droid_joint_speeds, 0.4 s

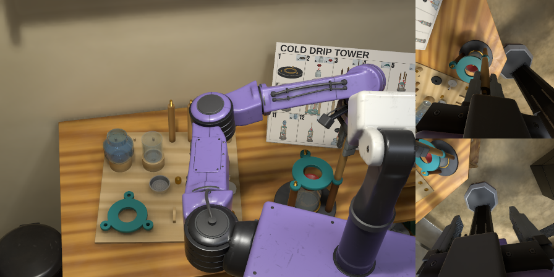R joints 146 42 68 122 101 104 -142, 342 -108 409, 0 0 -100, 0 -100 0, 94. L joints 92 21 97 88 -47 -121 53, 507 32 280, 0 0 -100, -83 -56 0, 19. Torso joints 813. Base. Camera -529 100 1377, 65 17 -74, 28 -96 2

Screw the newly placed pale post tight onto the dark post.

[0.00, 0.00, 0.00, 0.00, 0.00, 0.01, 0.00, 0.00, -0.35, -0.07, 0.44, 0.03, -0.03, -0.50, -1.93, 0.90, -0.002, 0.000, 0.000, 0.000]
